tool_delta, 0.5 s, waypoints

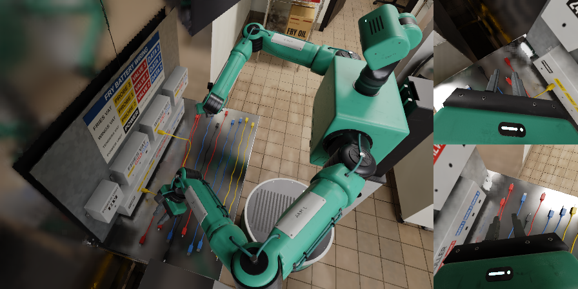R -11 885 888, -17 79 59, 96 1 27, 28. L -160 883 336, -52 79 -32, -53 0 85, 28. Base. Camera 1043, 4 79 61, 100 -5 0

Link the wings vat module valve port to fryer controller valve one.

R511476628463500547500 L500512603540500448500 B500500500
